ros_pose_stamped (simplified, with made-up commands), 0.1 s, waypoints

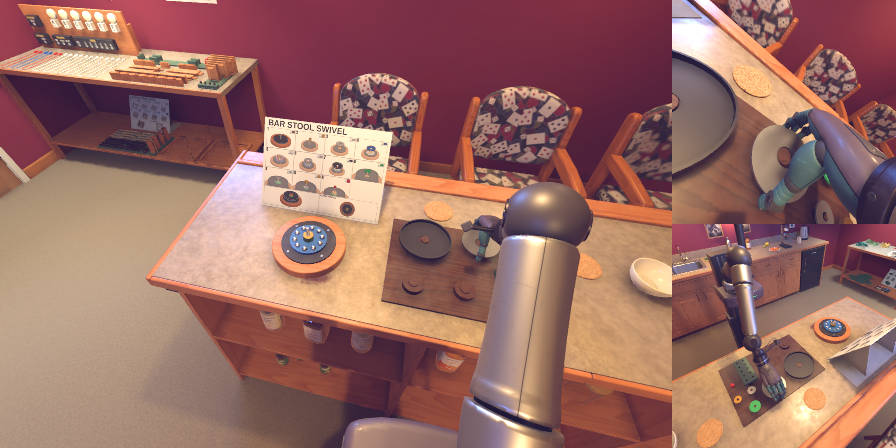R 727 -122 29, 11 0 -99, 99 1 11, 96, tips 17 -21 117, 21 96 125, 4 100 123, -13 94 122, -28 113 96. Base. Camera 22 171 774, 67 15 -73, 22 -98 0
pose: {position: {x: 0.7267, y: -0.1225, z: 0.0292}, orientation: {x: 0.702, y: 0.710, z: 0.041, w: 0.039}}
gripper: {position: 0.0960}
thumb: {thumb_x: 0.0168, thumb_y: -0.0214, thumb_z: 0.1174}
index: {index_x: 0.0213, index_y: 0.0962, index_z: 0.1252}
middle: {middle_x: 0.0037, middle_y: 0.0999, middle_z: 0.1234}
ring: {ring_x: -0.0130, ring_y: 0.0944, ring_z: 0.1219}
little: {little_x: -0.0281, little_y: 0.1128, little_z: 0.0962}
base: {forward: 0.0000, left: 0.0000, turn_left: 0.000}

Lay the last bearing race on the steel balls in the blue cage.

pose: {position: {x: 0.7264, y: -0.1228, z: 0.0441}, orientation: {x: 0.702, y: 0.710, z: 0.041, w: 0.039}}
gripper: {position: 0.0896}
thumb: {thumb_x: 0.0162, thumb_y: -0.0218, thumb_z: 0.1173}
index: {index_x: 0.0209, index_y: 0.0921, index_z: 0.1258}
middle: {middle_x: 0.0035, middle_y: 0.0974, middle_z: 0.1227}
ring: {ring_x: -0.0124, ring_y: 0.0903, ring_z: 0.1221}
little: {little_x: -0.0279, little_y: 0.1138, little_z: 0.0954}
base: {forward: 0.0004, left: 0.0002, turn_left: 0.001}
